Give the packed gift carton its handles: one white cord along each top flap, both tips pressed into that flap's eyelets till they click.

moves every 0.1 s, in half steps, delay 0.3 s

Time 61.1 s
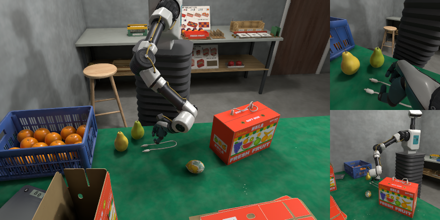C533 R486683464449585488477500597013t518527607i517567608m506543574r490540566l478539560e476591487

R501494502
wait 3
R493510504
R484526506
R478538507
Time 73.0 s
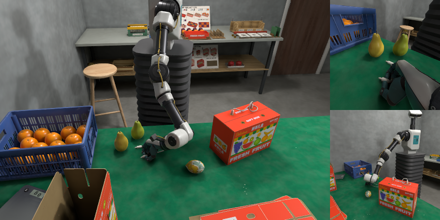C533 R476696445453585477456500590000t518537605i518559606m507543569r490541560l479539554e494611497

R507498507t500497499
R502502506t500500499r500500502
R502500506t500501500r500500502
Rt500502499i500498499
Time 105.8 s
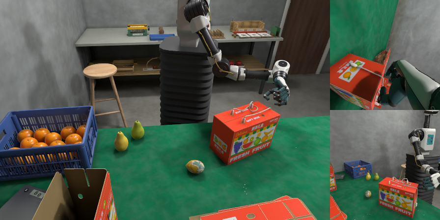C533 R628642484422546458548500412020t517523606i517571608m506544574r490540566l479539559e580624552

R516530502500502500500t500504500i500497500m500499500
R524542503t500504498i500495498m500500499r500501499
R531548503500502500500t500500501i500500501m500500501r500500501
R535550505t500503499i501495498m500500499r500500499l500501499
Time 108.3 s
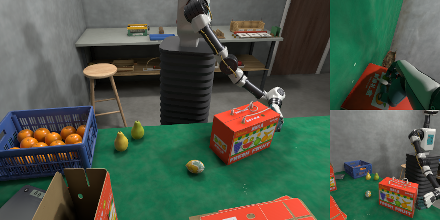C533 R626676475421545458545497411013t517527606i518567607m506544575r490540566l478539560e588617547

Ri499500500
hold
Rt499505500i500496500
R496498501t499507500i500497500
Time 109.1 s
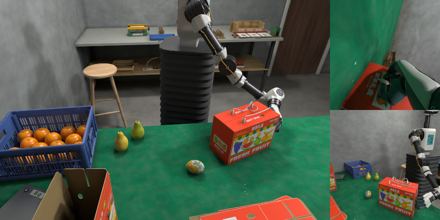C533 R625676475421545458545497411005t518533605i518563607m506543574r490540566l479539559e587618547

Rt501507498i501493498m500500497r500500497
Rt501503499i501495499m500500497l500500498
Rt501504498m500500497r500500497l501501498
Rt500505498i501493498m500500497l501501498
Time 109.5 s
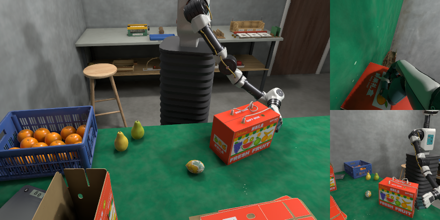C533 R625676475421545458545497411000t518537604i518559606m506543569r491540562l479540556e587618546

Rt500506498m500500497r499500497l500501498
hold
Rm500501498r500501498l500500498
R497494502m500501498l500501498
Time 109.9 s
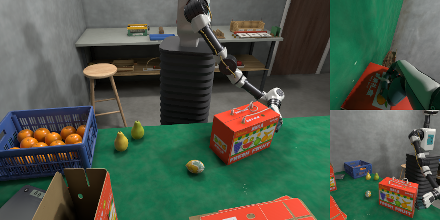C533 R625676475421545458545497411000t518537605i518559607m506544566r490540559l479541553e587618547

R501490504i501494497
R508482509m500501499r499501499
R523466513t501505497i501495497
R534446515t501505498r499501499
R538414503502498499500r500502499
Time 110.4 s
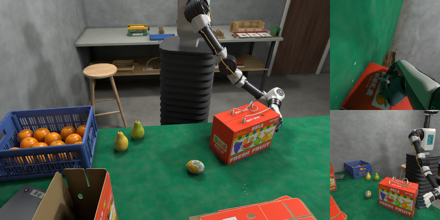C533 R625675475421545458545497411000t518537605i518559607m506545563r491541557l478542551e587618547

R533388488503496498500t500505498i501495498
R518374476506494498500
R504370473507492500500t500506497i501494497
R477392470504490499500t501508496i501492496
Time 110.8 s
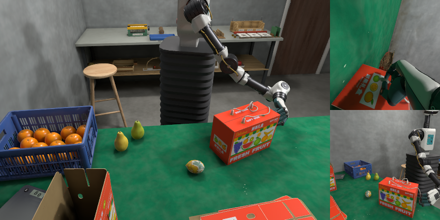C533 R633661476422546458546497411000t518537605i518558607m506545563r490543556l478542551e588617547

R452416467503488501500t501509495i502491495
R428444464499486503500t501510495i502490495
R416464460497484502500t501509495i502491495
R417482466497484502500t501508496i501492496
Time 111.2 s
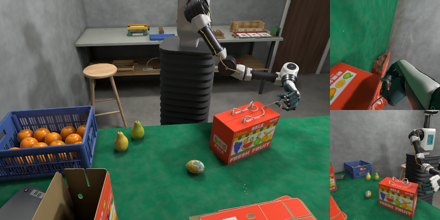C533 R631638469425549455552501415000t518537605i518558607m506545563r490543556l478542551e581621542

R428490476497484502500t501505498i501495498
R449494486497488502500
R469494494497492502500
R487496499
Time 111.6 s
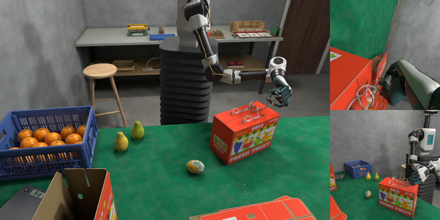C533 R617631462430547447561501421000t518537605i519558607m506545563r490543556l478542551e565625535

hold
Rt500504498
hold
R498496501
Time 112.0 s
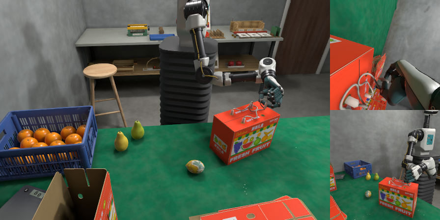C533 R609631459433546441566500425000t518537606i519558608m506545563r490543556l478542551e554627531

hold
hold
hold
hold
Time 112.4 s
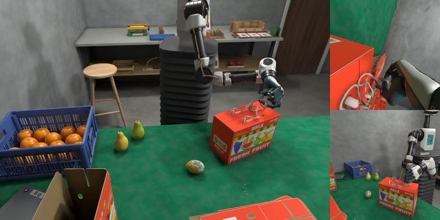C533 R609631459433545441566500425000t518537606i519558608m506545563r490543556l478542551e554626531

hold
R501496504
hold
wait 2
R501512504497498499500i500496498
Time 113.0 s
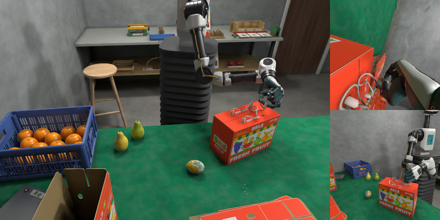C533 R609631459433545441566500425000t518537606i519558608m506545563r490543556l478542551e554627531

R502528506493498500500
R503540508493500500500
R503540508493500500500
R501530504
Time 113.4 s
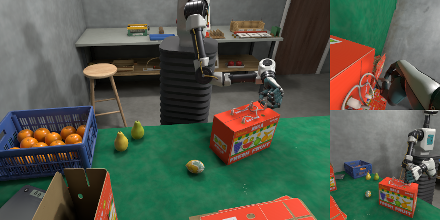C533 R609634460433544440566498425000t518537606i518558608m506545563r490543556l478542551e553627533

R499516503
hold
R499502503
R498500501t501505498i501495497
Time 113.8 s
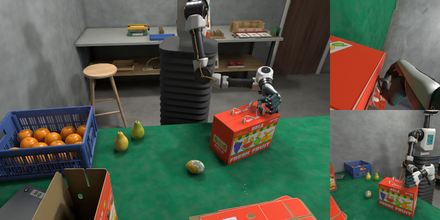C533 R610641460433542439566496425000t517537606i518558608m506545563r490543556l478542551e553629536

R498500501t501507497i501494497
Rt502509495i502491495
R499502503t503514492i503487492r500500501
R499506503t503517490i503484490
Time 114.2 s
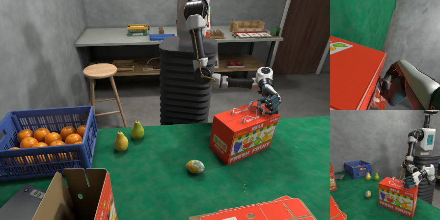C533 R610641460434542438566496425000t517537606i518558608m506545563r490543556l478542551e553629536

R499510503
R498510501r500500499
R498508501i503483489
Rt504517490
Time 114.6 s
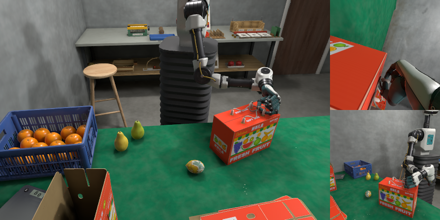C533 R610642460434542438567496425000t517537605i519559608m506545563r490543557l478542551e553629536

hold
hold
R498508501
R498512501
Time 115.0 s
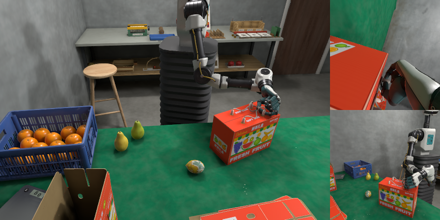C533 R610642460434542438567496425000t515538605i518559608m506545563r490543556l478542551e552629536

R498516501
R498520501
R498520501
R498518501
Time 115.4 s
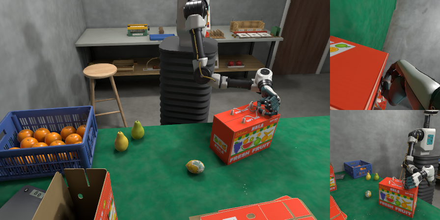C533 R610643460434542438566495425000t515538605i518559608m506545563r490543556l478542551e552629536

R500512500
hold
hold
R500504500
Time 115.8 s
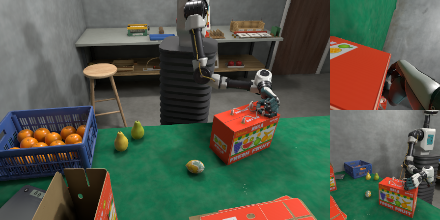C533 R609644460434542438566495425000t514538605i518558608m506545563r490543556l478542551e552629536

R500498500
R501492502
R499486503
R499486503
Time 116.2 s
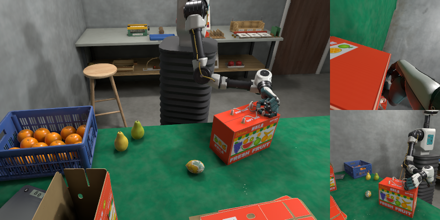C533 R609644460434543438567496425000t515538605i518558608m506545563r490543556l478542551e552629536

hold
hold
hold
R501494502t502516491i503485491m500500501r500500501l500500501
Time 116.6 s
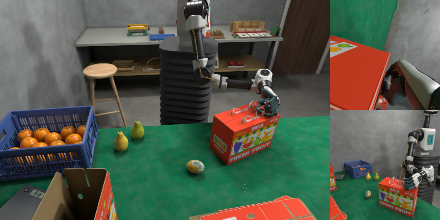C533 R609644460433542439567497425000t517537606i518558608m506545563r490543556l478542551e552629536

R502498503t501506496i501494495m500499505r500498503l501499503
R508494509t500494501i499505499m500500506r500499505l501498507
R517486515t500490501i498509500m500498508r500498505l500498505
R532466527t500489501i499510500m500499506l500499503
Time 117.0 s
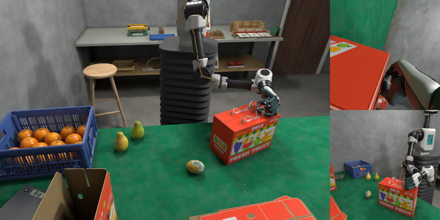C533 R609643460433542438566496425000t517537606i519558608m506545564r490542557l478541552e552629536

R541448535502502499500t500493500i499506500r500500502l500500502
R535418527t500498500m500500503r500500502
R520398515i500499501r500500502l500500502
R506402506498500501500r500500502
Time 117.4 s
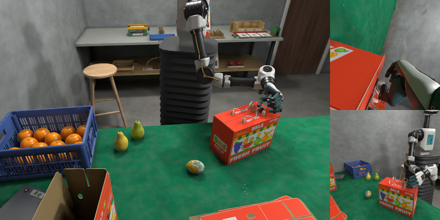C533 R614639464433542439566496425013t517527607i517567608m506543572r490541562l478539557e556629538

R498418504i500499500r500500502
R495440503l501500501
R496460505
R498478504r500499501
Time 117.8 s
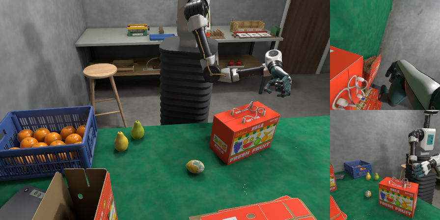C533 R618619467433542439566496425014t517527607i517567608m506543574r490541564l478539559e565627538

R499490503500500500500
hold
hold
hold
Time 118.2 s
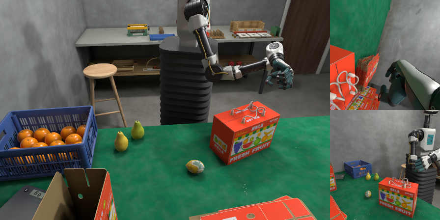C533 R618612467433542439566496425013t517527607i517567608m506543574r490540566l479539560e568625537

hold
hold
hold
hold
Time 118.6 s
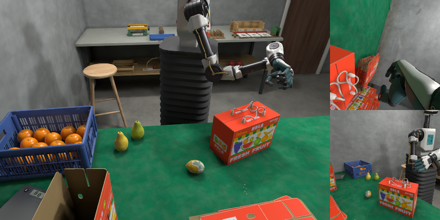C533 R618612467433542439566496425013t517527607i517567608m506543574r490540566l479539560e568625537

hold
hold
hold
hold
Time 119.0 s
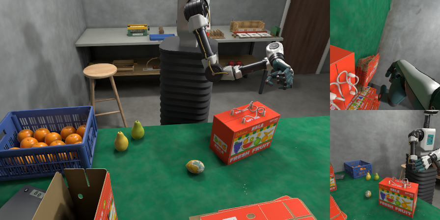C533 R618612467433542439566496425013t517527607i517567608m506543574r490540566l479539560e568625537

done
